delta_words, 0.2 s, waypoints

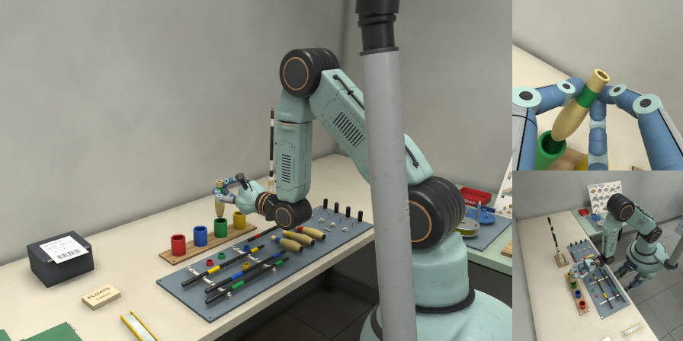R -90 455 1147, -74 2 67, 67 -5 74, 10, tips 0 -24 147, 5 5 146, -7 4 145. Base. Camera 603, 0 33 94, 100 -1 0

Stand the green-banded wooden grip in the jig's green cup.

R down 12 tipnear 1 close 10t500516493i491488492m509491494 B500500500
